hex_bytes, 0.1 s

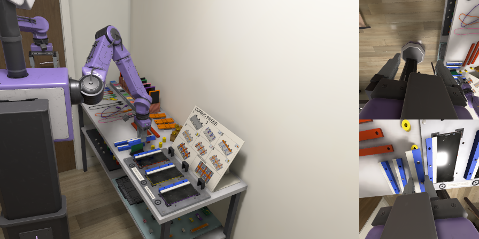R -125 836 1298, 0 100 0, 56 1 -83, 28. L -644 549 1445, 0 100 0, 95 0 32, 94. Base. Camera 923, 4 48 88, 100 -9 0

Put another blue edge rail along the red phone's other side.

81C93C81C800800800FF7800800800800800800000800800800
